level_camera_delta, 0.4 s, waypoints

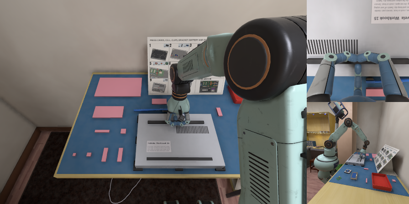R 103 602 343, 0 96 -28, -86 15 48, 8, tips 0 -8 133, 6 2 132, -19 11 132. Base. Head 0 52. Camera 648, 0 79 62, 100 0 0

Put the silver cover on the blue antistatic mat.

R500476500500501501492t500507493i490495490m512492492 B500500500 E498500
